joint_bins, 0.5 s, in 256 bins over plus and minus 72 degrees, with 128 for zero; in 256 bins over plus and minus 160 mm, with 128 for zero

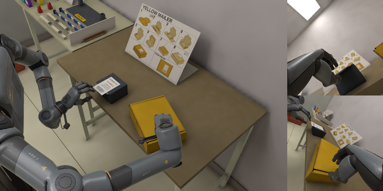R joints 55 65 -59 69 -48 61 103, 626 -207 951, 6 19 -98, 27 94 20, 34, tips 17 22 124, 26 72 124, 6 72 124, -15 72 121. L joints 20 43 -88 114 -75 -115 104, 396 135 901, 83 39 -40, -37 -17 -91, 27, tips 17 -25 124, 26 -69 124, 6 -68 125, -15 -69 121. Torso joints 628. Base. Camera 378 -811 1833, 20 67 -72, 96 -29 0

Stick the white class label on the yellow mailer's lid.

128 128 128 128 128 128 128 90 128 128 128 128 128 128 128 128 128 128 128 128 117 130 147 124 126 146 131 71 128 128 128 128 128 128 128 128 128 128 128 128 128 128 128 128
